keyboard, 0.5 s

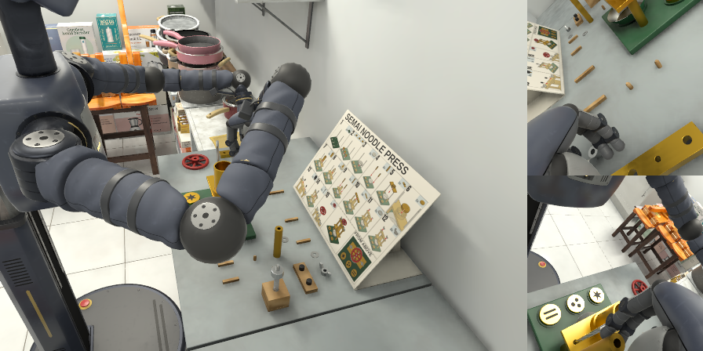R -30 445 706, 0 100 0, -77 0 64, 10, tips 15 34 124, 24 58 125, 6 59 125, -10 41 57, -22 42 51. L -46 680 1178, 0 100 1, -31 -1 95, 40, tips 15 -20 124, 23 -75 125, 6 -74 125, -10 -41 66, -21 -39 60. Base. Camera 726, 2 57 82, 100 -4 0

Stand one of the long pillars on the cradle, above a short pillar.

R> a30 r21 w44 q4 x10 thumb -1 -1 0
